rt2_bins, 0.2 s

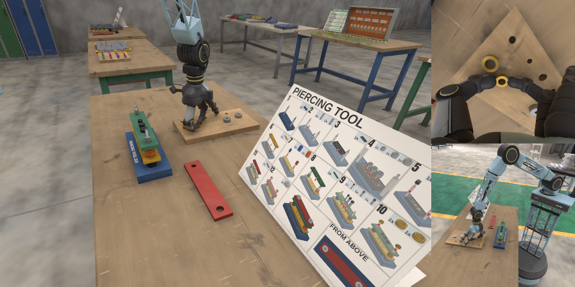R 668 -325 25, 3 -1 -100, 96 -27 3, 21, tips 0 -25 157, 30 124 158, 0 18 160, -30 123 159. Base. Camera -144 -483 471, 84 9 -54, 12 -99 1

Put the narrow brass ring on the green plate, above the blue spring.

0 128 128 129 128 128 128 246 128 129 128 128 125 130 128 127 127 128 124 131 128 128 128
